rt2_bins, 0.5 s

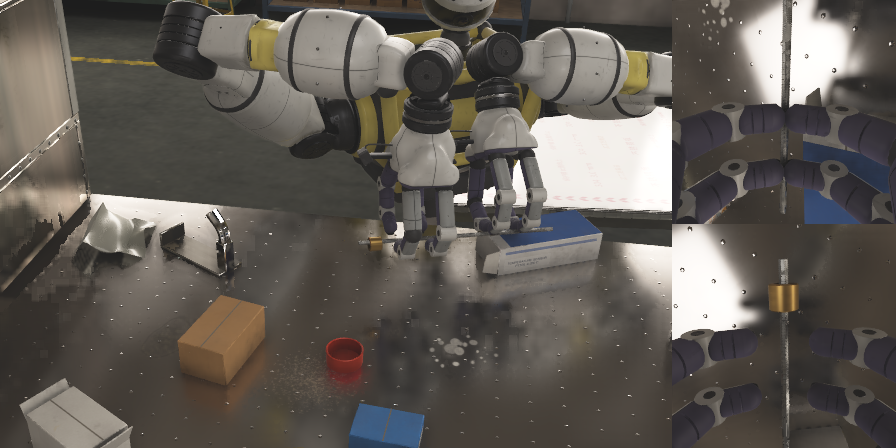R 592 -371 1154, -3 -5 -100, -98 19 2, 45, tips 29 -35 210, 29 35 210, -29 35 210, -29 -35 211. L 631 -185 1152, 52 -13 -84, -83 14 -53, 0, tips 29 12 211, 29 -12 211, -29 -12 211, -29 13 211. Camera 1726 -995 1938, -80 33 -50, 38 92 1

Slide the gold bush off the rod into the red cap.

0 119 71 124 114 81 132 199 128 128 128 128 128 128 128 128 128 128 128 128 128 128 128 128 128 128 255 128 128 128 128 128 128 128 128 128 128 128 128
